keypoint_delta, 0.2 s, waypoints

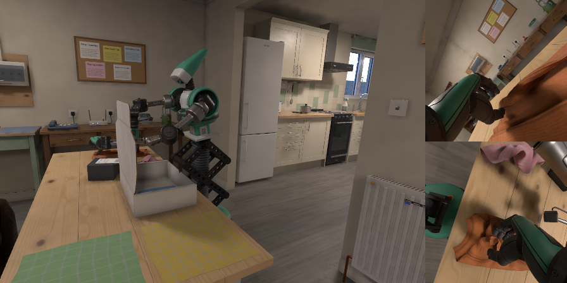R -457 355 1427, -10 79 61, 13 62 -77, 33, tips 15 23 124, 21 71 125, 4 71 125, -13 72 121, -28 73 109. L -682 367 1367, -53 75 39, 37 62 -69, 34, tips 15 -22 124, 21 -71 126, 4 -71 125, -13 -71 122, -27 -73 109. Base. Camera 1205, 1 21 98, 100 -3 0

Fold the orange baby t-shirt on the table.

R499494508500515486500505490t500499500i500500500m500501500r500500500l500499500 L498493508505505488504511491t500500500i500500500m500500500r500500500l500500500 B500500500
